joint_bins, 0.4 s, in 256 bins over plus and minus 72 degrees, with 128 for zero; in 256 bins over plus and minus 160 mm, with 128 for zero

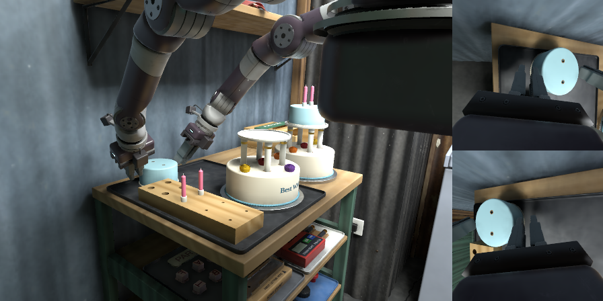R joints 1 97 -5 41 -126 -25 -55, 703 -119 57, 48 34 -81, 21 -94 -27, 15. L joints -8 95 -7 50 -114 -15 -56, 694 48 58, 51 -31 -80, -14 -95 28, 14. Torso joints 903. Base. Camera -9 472 323, 64 -72 -25, -75 -67 2

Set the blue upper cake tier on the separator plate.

126 135 126 122 124 128 134 40 126 136 124 120 115 128 143 38 128 128 128 128
